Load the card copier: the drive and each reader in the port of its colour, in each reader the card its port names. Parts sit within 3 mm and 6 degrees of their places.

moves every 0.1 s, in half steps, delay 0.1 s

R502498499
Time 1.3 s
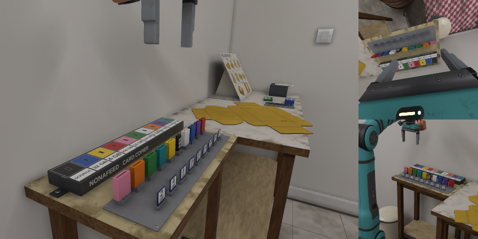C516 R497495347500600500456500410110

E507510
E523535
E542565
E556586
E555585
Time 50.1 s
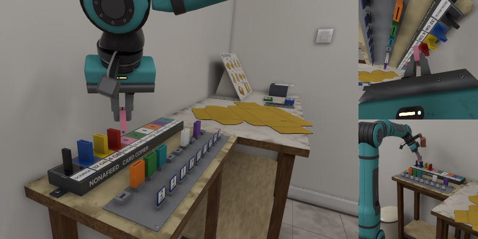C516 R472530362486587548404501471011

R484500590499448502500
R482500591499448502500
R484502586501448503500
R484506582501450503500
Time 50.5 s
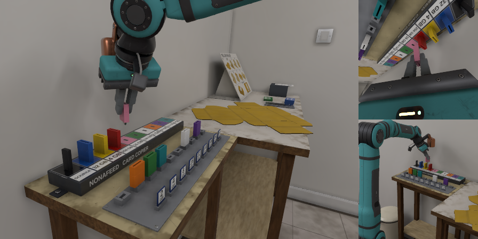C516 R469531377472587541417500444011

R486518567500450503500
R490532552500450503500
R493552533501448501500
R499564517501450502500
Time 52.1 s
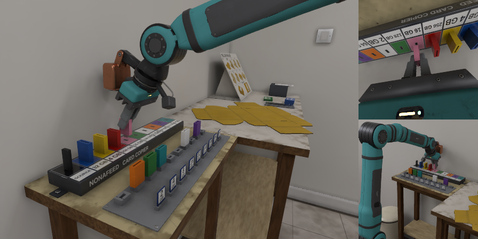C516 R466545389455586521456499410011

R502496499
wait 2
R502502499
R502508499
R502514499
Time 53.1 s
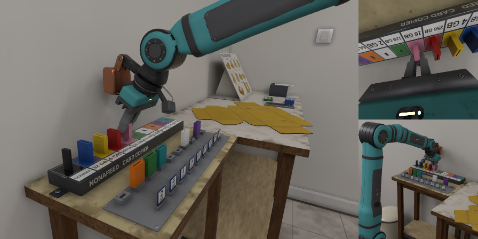C516 R466547389455586521456499410011

R502522499
R502524499
R502520499
R502514499
R502504499
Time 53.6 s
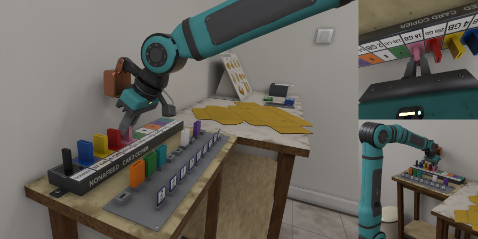C516 R466549389454586522456499410011

R502498499
R502492499
hold
R503490501
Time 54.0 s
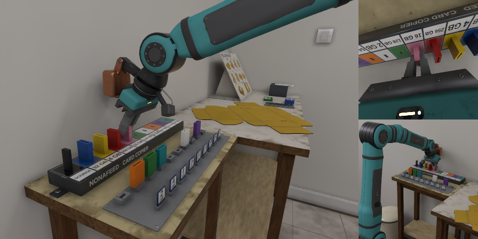C516 R466549389455586522456500410011

hold
hold
R503490501500500500514
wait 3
R502496499
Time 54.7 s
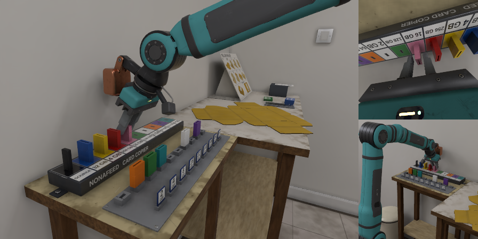C516 R466548389455586522456500410025

R502490499
R502474499
R502454499500504500500
R503444496500514500500
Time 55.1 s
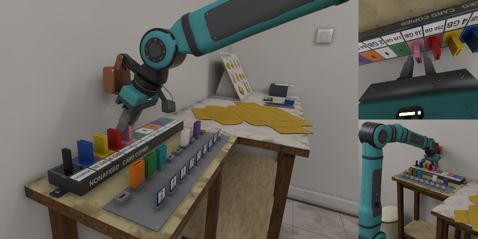C516 R466546389455587522456500410025

R505448493500528500500
R509462486500540500500
R515474478500548500500
R521482467500550500500
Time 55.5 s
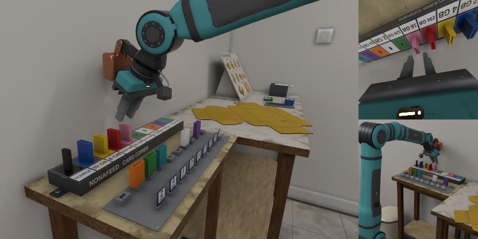C516 R467538388459587529442500418025

R528488458500552500500
R533490452500552500500
R535492450500552500500
R534492450500552500500
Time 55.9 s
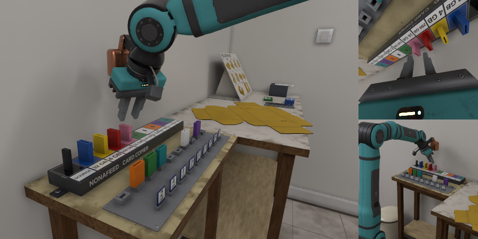C516 R471536381469587539421499439025

R533494450501550498500
R534496448501550498500
R535498448501552498500
R537500450500552500500
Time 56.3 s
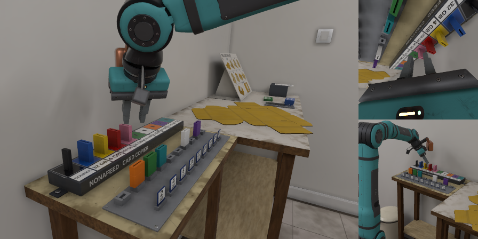C516 R477536373482586547407500464025

R534502450498552499500
R535502451498552500500
R536504450498552498500
R533508451500552498500
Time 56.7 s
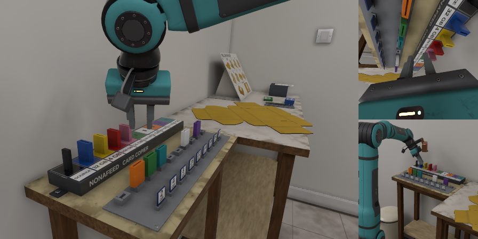C516 R482536365496587550400499493025

R533514453500552498500
R528524461500552500500
R522534469498550500500
R515538481498546498500
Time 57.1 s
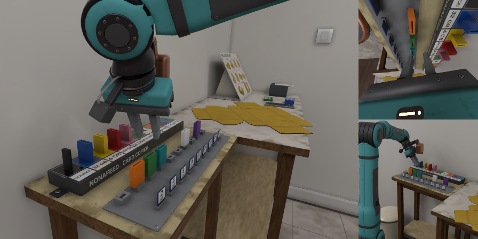C516 R487539357511586549403499523025

R509530489498538499500
R505516496499526498500
R504506498
R502500499500506500500
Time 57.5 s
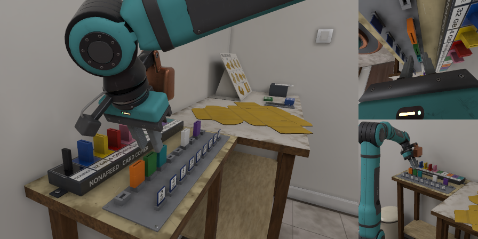C516 R488544355521587546409500542025

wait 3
R503498501
hold
R504498503
hold
hold
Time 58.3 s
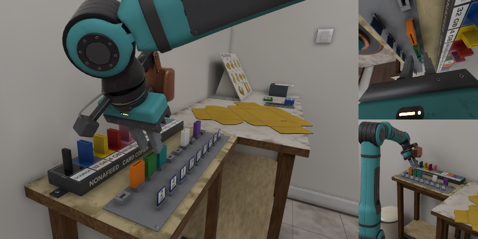C516 R488544355522587545410500544025

hold
R503506501
R503516501
R503528501
R503536501
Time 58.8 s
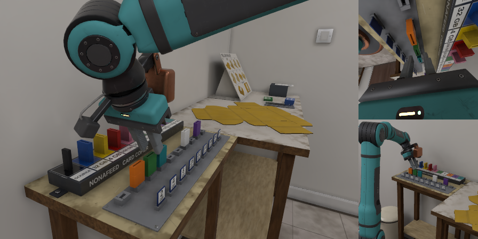C516 R488545355522587545410500544025

R503536501
R503530501
R502518499
hold
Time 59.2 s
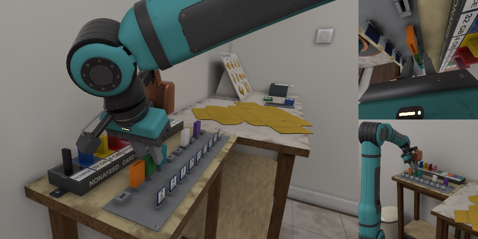C516 R489551355522586545410500544025

hold
R503498501
hold
hold
R503498501500500500475
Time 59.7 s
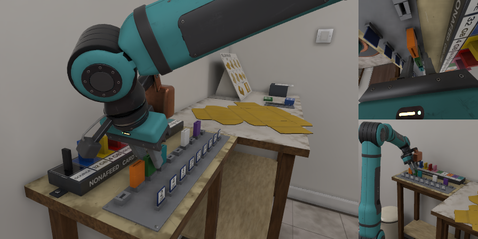C516 R488552355522587545410500544025

hold
hold
hold
R501492502
R501486502
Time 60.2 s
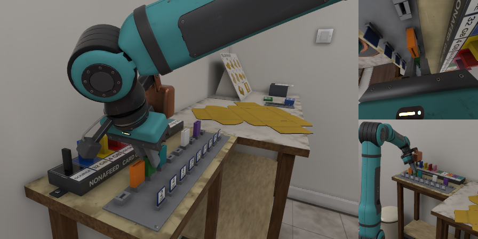C516 R489552355522586545410500544011

R501466502500496500500
R503442501500490500500
R499418503500480500500
R499404507500468500500
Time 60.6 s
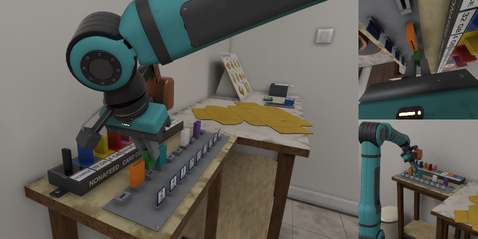C516 R488547355521586546409500541011

R493410520500456500500
R489428534500450500500
R484452549501448502500
R479474562500448502500
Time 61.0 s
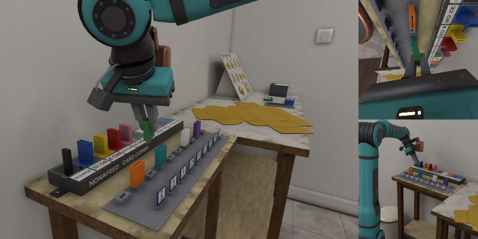C516 R487533359510587549402501518011

R476484568500448502500
R475490572500448502500
R474492574502448502500
R474494574502448502500
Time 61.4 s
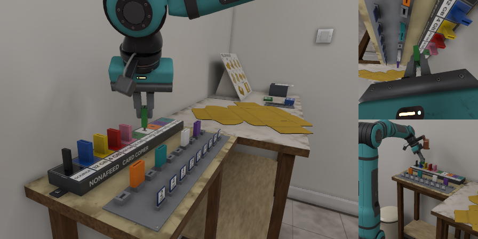C516 R483531370495587549401501488011

R475496573502448500500
R475498572500450502500
R475500574499450502500
R475500574501450503500
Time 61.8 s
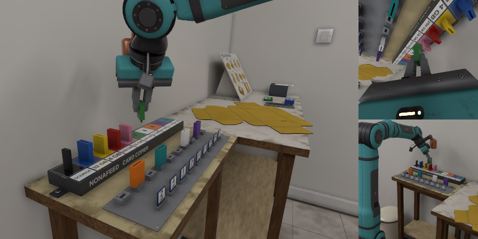C516 R478531382481587546408501460011

R474502572502448501500
R475504568502448501500
R479512560499448502500
R481524549499448502500
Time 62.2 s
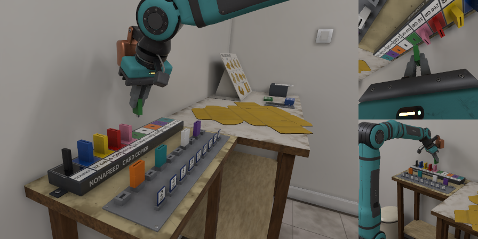C516 R473531393468587538424501435011

R489542533500448503500
R494560520501450501500
R499564508501456502500
R501550502500468500500
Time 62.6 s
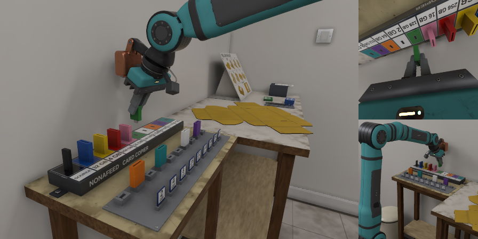C516 R471539399458586527446500416011

R502530499500480500500
hold
hold
hold
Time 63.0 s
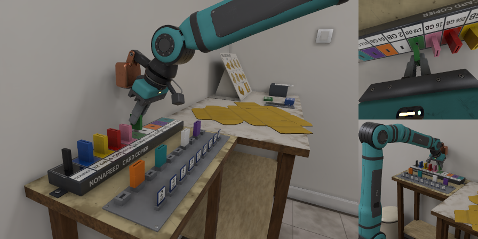C516 R471544399455586522457501410011

hold
hold
hold
R499498498
R498498496
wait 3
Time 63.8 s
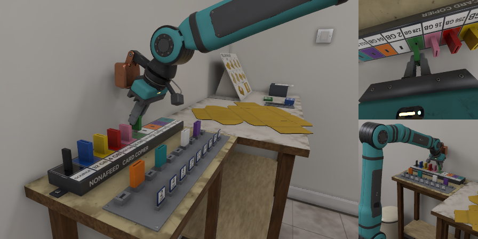C516 R471544399455587522457501410011

hold
R504502498
R504508498
R504514498
R502516499
R502520499
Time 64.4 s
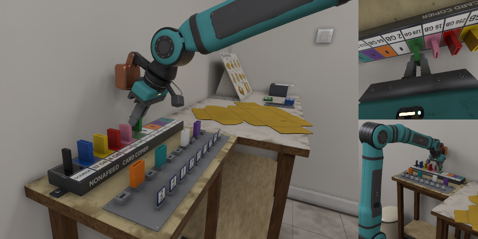C516 R471546399455586522457501410011

R502522499
R502524499
R502524499
hold
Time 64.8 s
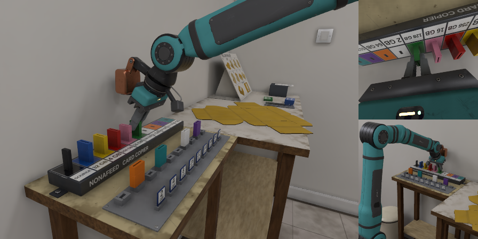C516 R471549399455586522457501410011

hold
R502514499
R502506499
R502498499
R502492499
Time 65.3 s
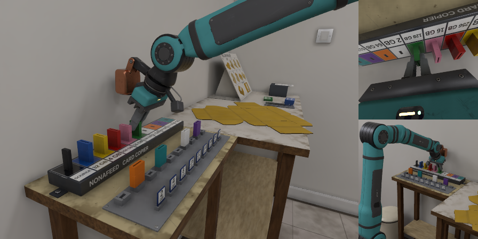C516 R471549399455586522457501410011

hold
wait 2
R502490499500500500514
hold
hold
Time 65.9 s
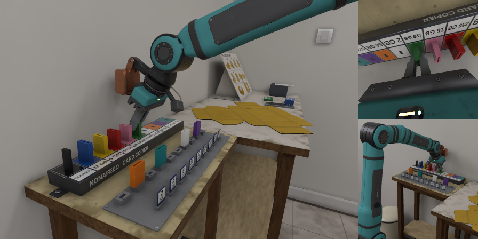C516 R471549399455587522457500410011

hold
R502498499
R502492499
R502476499500502500500
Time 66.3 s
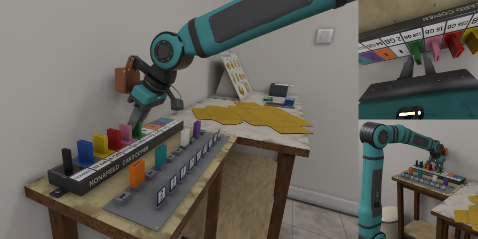C516 R471548399455587522457500410025

R502454499500504500500
R504442500501514502500
R508446498501528502500
R517462498500540500500
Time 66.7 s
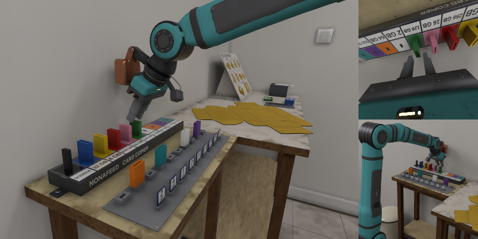C516 R471541399456586524453500412025

R526474497500548500500
R536482496500550500500
R545486493500552500500
R551490495500552500500
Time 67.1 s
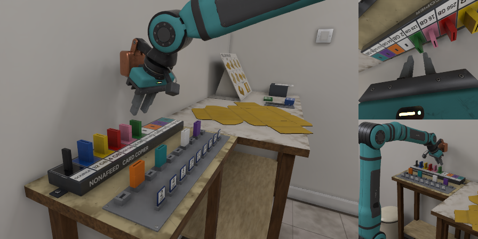C516 R475537398463586534431500427025

R554492494500552500500
R555494494501552498500
R556494494501552498500
R556496492501552498500
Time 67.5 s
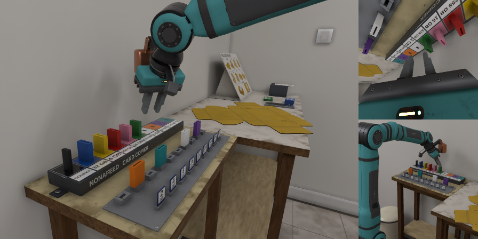C516 R484536397475586544413500451025

R556498493500552500500
R555500493500552500500
R557500494500552500500
R557502494500552498500
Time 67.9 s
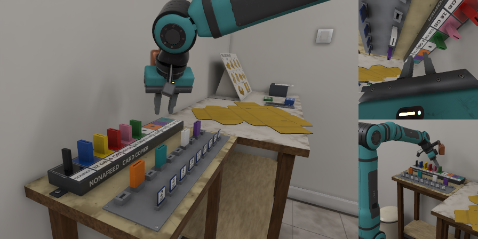C516 R493536396489586549402500479025

R556504494498550498500
R555508494498550498500
R552514494498552500500
R546522494500552500500
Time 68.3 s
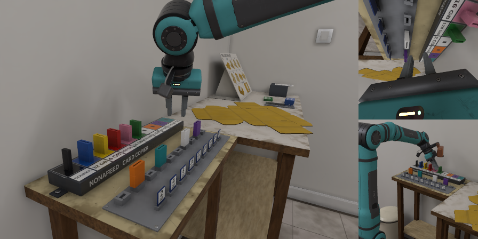C516 R502537395504587550400500508025

R534534496500552498500
R522536498500546498500
R512530499499538498500
R508516497500526500500
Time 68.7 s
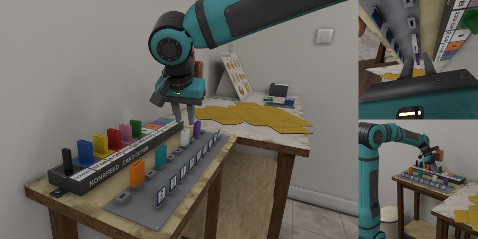C516 R507543395518587546407500536025

R504506498500514500500
hold
hold
R502498499
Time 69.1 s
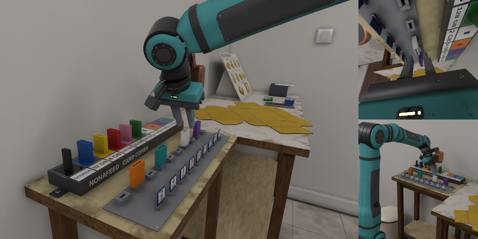C516 R507544395522587545410500544025

hold
R502498499
R504506498
R504516498
R504528498
R504536498
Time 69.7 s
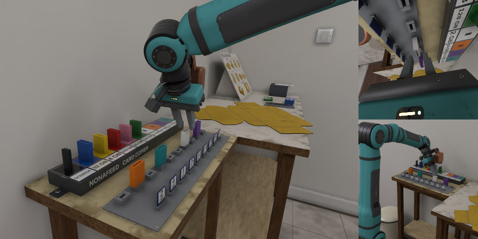C516 R508546394522587545410500544025

R502536499
R502530499
R502518499
hold
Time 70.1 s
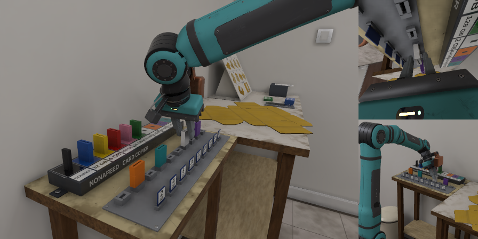C516 R508552394522587545410500544025

hold
hold
R502498499500500500475
hold
hold
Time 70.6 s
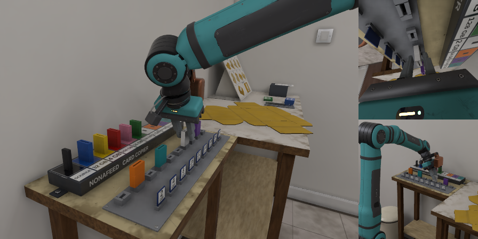C516 R508553394522587545410500544022

hold
R502496499
R502488499
R502478499
R502454499500494500500
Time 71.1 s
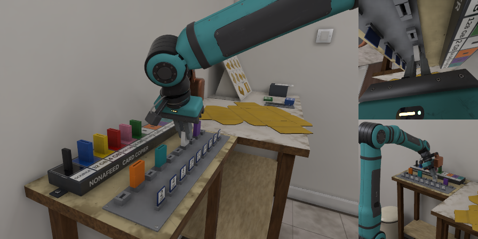C516 R508552394522587545410500544011

R501430502500486500500
R497410504500472500500
R492404506500462500500
R482418509500454500500
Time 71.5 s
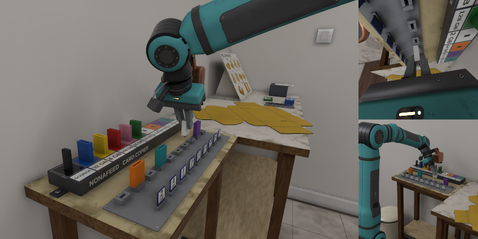C516 R508543394519587546407500538011

R473440513501450502500
R461464519501448502500
R455480521500448502500
R452488521500448502500
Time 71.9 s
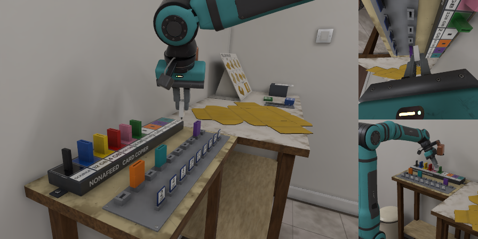C516 R504532396506587549401501511011

R451492524502448502500
R449492524502448502500
R449494524502448502500
R449496523500450502500
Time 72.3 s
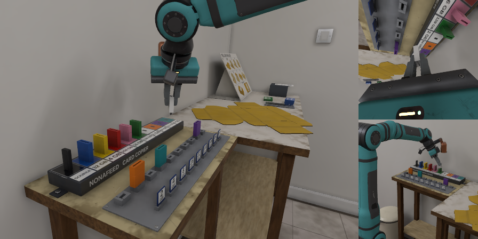C516 R495530400491587549402501481011

R451498522499450502500
R450500523499448502500
R449502522499448502500
R452504522501448503500
